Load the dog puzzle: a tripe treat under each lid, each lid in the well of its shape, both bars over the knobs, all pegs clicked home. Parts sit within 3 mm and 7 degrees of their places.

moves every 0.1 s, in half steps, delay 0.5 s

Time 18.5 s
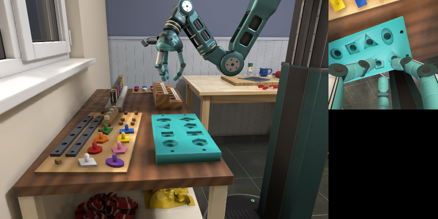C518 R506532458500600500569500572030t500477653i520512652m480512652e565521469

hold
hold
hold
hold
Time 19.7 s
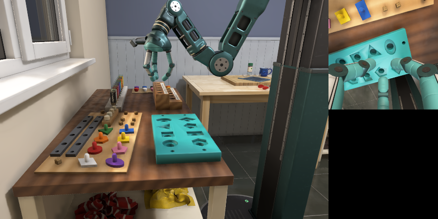C518 R496532457501600500569500572030t500477653i520512652m480512652e555521468

R458562509500466500500
R458568509499462502500
R457570511500462503500
R454570511500462503500
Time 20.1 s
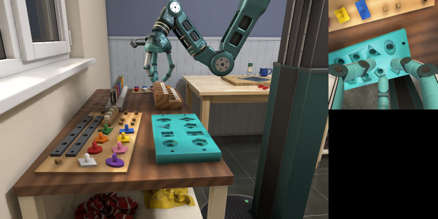C518 R495535457500600500565500576030t500477653i520512652m480512652e555521468

R453570510499460502500
R454570511500462500500
R457566511502464501500
R464558509500468503500
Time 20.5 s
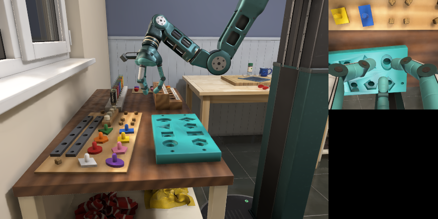C518 R486549459501600500544500590030t500477653i520512652m480512652e552519470

R474542507500476503500
R485526503500486500500
R493510502500494500500
hold
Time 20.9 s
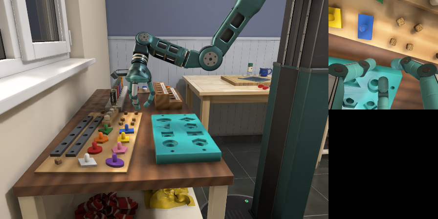C518 R476564462501600500516500599030t500477653i520512652m480512652e542514472

hold
R501502498
hold
hold
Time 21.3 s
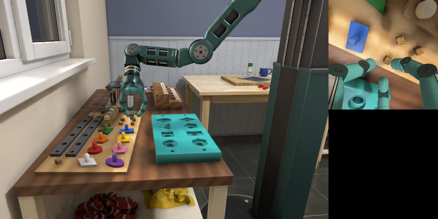C518 R470572463500600500501500600030t500477653i520512652m480512652e536509473

R498508499
R498518499500498500500
R497528500
R497534500
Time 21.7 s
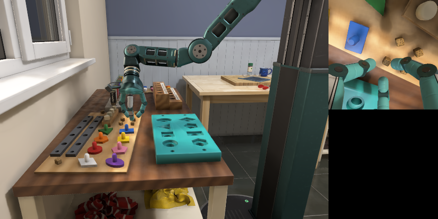C518 R470572463500600500501500600030t500477653i520512652m480512652e536509473

R497530500
R498522499
R501512498
hold
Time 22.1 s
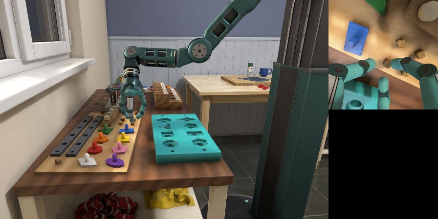C518 R470575463500600500500500600030t500477653i520512652m480512652e535509473

hold
R500504500t500505500i496497500m504497500
R500500500i492495500m509495500
Rt500505500i496498500
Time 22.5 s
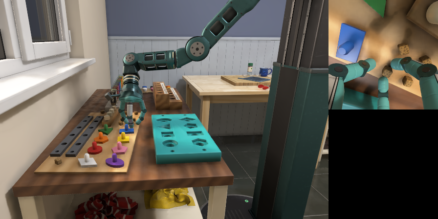C518 R470580463500600500500500600030t500477652i520512652m480512652e533507473

R503498500t500505500i496497500m504498500
R503488500t500505500i499500500m499500500
R503476497t500502499i495497498m504498498
R513460490t500503497i491495495m509495495
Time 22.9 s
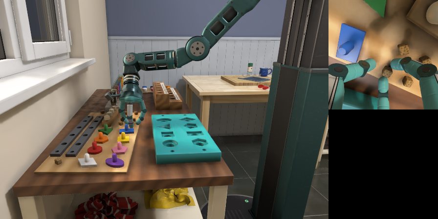C518 R470580463500600500500500600026t500479652i518511652m481511652e533507473

R532452480t500505496i488493493m512493493
R560462466500496500500i489494494m511494494
R581478453500492500500
R592490447501492498500
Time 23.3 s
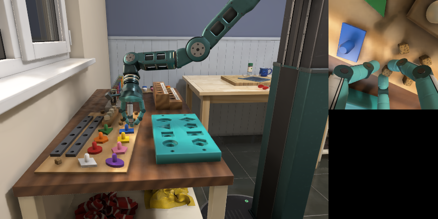C518 R470578463500600500500500600016t500486652i515509653m485509653e535508473

R593496445501494498500
R588498448498494499500
R573498457498494499500
R551498470
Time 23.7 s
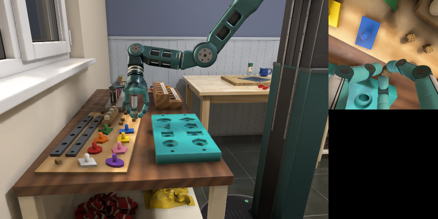C518 R479570457499600500498500600010t500490649i513508652m487507652e547517469

R531500482500498500500
R512500492
hold
R500500500498500499500
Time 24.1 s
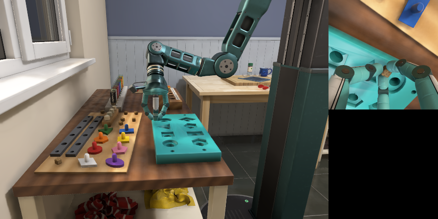C518 R498569446499600500493500600010t500491648i513508652m487507652e563524465

hold
R500502500
R500508500
R500512500
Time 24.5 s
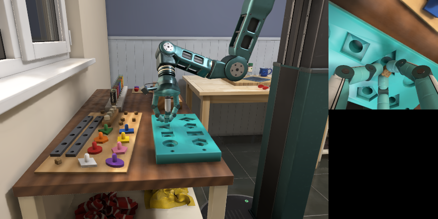C518 R504569442499600500491500600010t500491648i513508652m487507652e567525465

R500514500
R500514500
hold
R500502500
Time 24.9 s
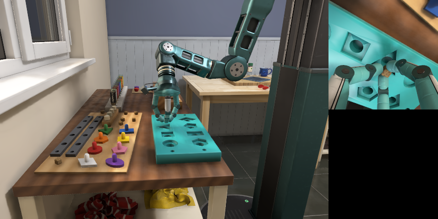C518 R504569442500600500491500600010t500491648i513508652m487507652e567525465

R500500500
hold
hold
R500502500t500497502i494497497m506497497
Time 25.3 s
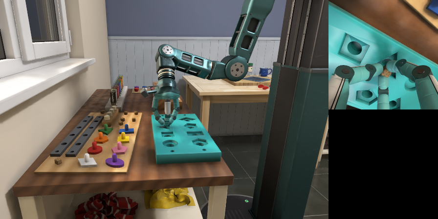C518 R504572442500600500491500600010t500491648i513508652m487507652e568525465

Rt500491503i501501499m498501499
R500502500t500487504i506504501m493504501
R500502500i507504501m493504501
R500502500t500494501i506504501m494504501
R499502502i503502500m497502500
R496494505i501500500m499500500
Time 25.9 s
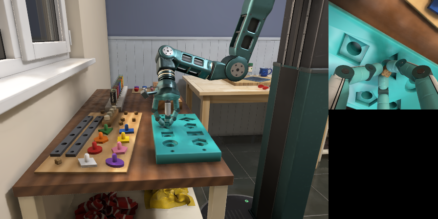C518 R504572442499600500491500600011t500489649i513508652m487508652e568525465

R494486510
R482486527500504500500
R470490548500510500500
R460494566500518500500
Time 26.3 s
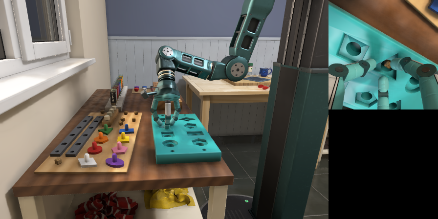C518 R504573442499600500491500600031t500477652i521512652m479512652e568525465

R451496577501524498500
R446498586501526498500
R444500589502526501500
R445500587502524501500
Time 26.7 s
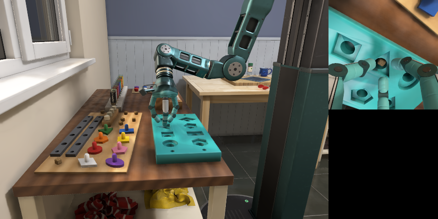C518 R500570448499600500495500600031t500477652i521512652m479512652e565524466

R445500587500524500500
R444500589500524500500
R445500587502524501500
R451500577502526501500
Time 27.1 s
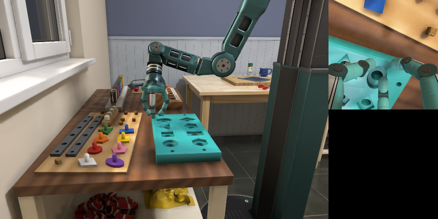C518 R491570464500600500511500599031t500477652i521512652m479512652e558522471

R460500563502526501500
R468502551502518501500
R474506543502508501500
R480510530
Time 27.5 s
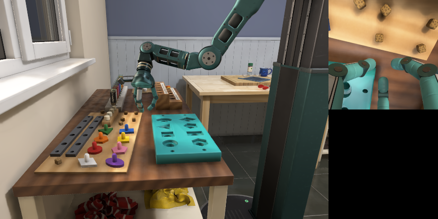C518 R479570483500600499529501596031t500477652i521512652m479512652e548516479

R487512518
hold
R499502502
hold
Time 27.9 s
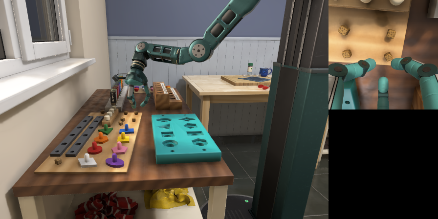C518 R471570496500600500544500590031t500477652i521512652m479512652e540510486

hold
R500506500500502500500
R501516498498504499500
R501526498
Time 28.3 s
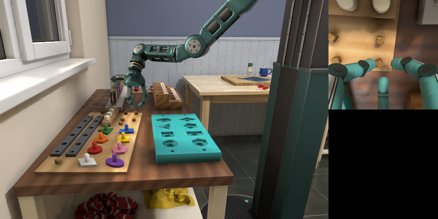C518 R468572500500600500544500590031t500477652i521512652m479512652e536506489

R500530500500502500500
R500528500
R500520500
R500510500
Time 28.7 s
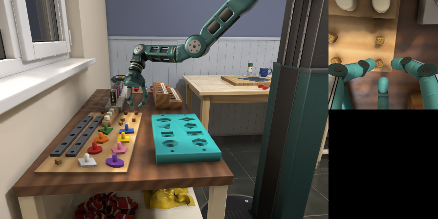C518 R468574500500600500545500589031t500477652i521512652m479512652e536506489

hold
hold
Rt500502500i498499500m502499500
Rt500508500i493496500m507496500
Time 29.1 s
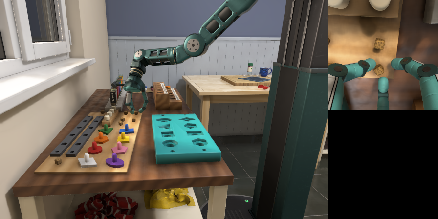C518 R468580500500600500546500589031t500477652i521512652m479512652e535505490

Rt500501499i498499499m502499499
Rt500505498i493496497m506496497
Rt500503500i497498500m503498500
Rt500502501m502499501
Rt500497501i499499501m497502501
Rt500500499m501499500
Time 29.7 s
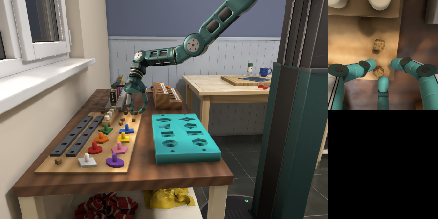C518 R468580500500600500546500589023t500481652i517510653m483510652e535505490

Rt500505498i495497497m506496497
Rt500509497i491495495m511494495
Rt500509497i491495495m510494495
hold
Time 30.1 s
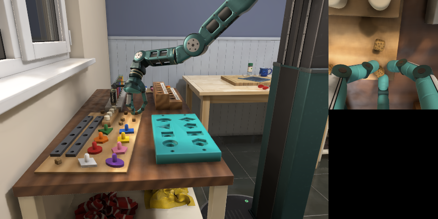C518 R468580500500600500546500589017t500483652i514508652m485509652e535505490

R500498500i498499499
R500488500
R503476497
R512462486
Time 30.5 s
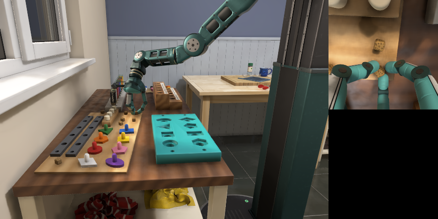C518 R468580500500600500546500589010t500484651i508504649m487508651e535505490

R526454472500502500500
R540462458500514500500
R552478444500528500500
R566490430500532500500
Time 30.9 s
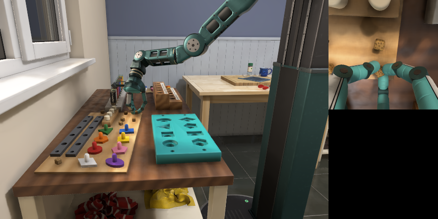C518 R468578500500600500546500589009t500485651i506504648m487508651e536506489

R574496421498532499500
R578498419498532499500
R577498421500532500500
R566498430500528500500
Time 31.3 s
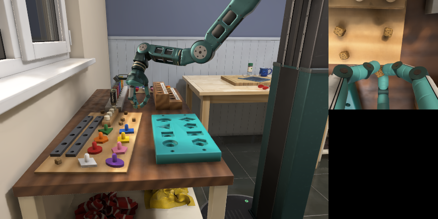C518 R475570493499600500552500585009t500485651i506504648m487508651e548516482

R555498441500524500500
R538500461500516500500
R522500477498510499500
R509500489
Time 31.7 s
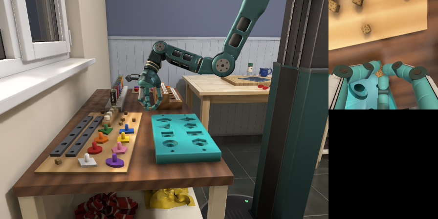C518 R491569476500600500571500570009t500485651i506504648m487508651e569525471

hold
hold
hold
R500506500
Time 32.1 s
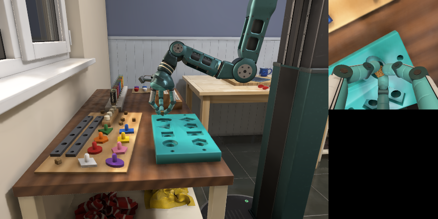C518 R501569466499600501581500559009t500485651i506504648m487508651e579527468

R500514500
R502516501
R502514501
R500508500
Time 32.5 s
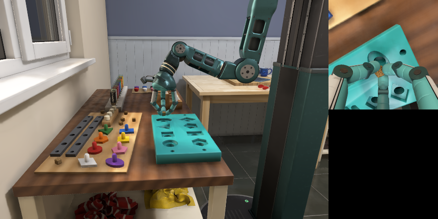C518 R502569464500600500582500558009t500485651i506504648m487508651e580527467

R500504500
R500500500
Rm508494496
Rt500506497i498500499m506495497
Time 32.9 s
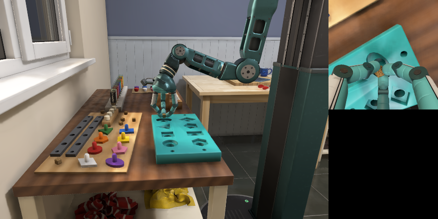C518 R502572464500600500582500558009t500485651i506504648m487508651e581527467

R500502500t500502499i499500500m502498499
Rt500499500i501500500m499500500
R500502500t500499500i501501500m499501500
R500502500t500498500i502501500m499501500
R500502500t500498499i503502500m498501499
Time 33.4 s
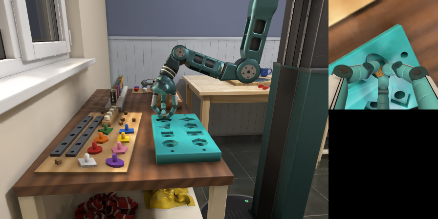C518 R502572464500600500582500558009t500485651i506504648m487508651e581527467

Rt500495500i507504501m496502500
R494494500t500495500i509505502m496503500
R485486503t500496501i509505503m497502501
R462482508500494500500i506504503
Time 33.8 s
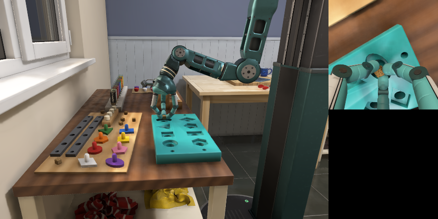C518 R502572464500600500582500558012t500483652i507504648m485509652e581527467

R440486512500486500500i504502502
R415488517500478500500
R401490521500474500500m499500500
R394490523500474500500
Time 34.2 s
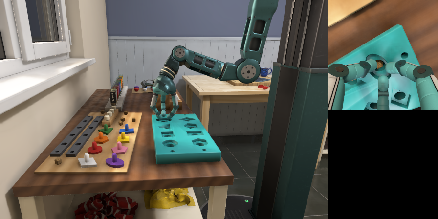C518 R502572464500600500582500558021t500479652i513507649m482510652e581527467

R395492522500474500500i501501500
R408494519502474501500
R425500515500476503500
R438508511499484502500
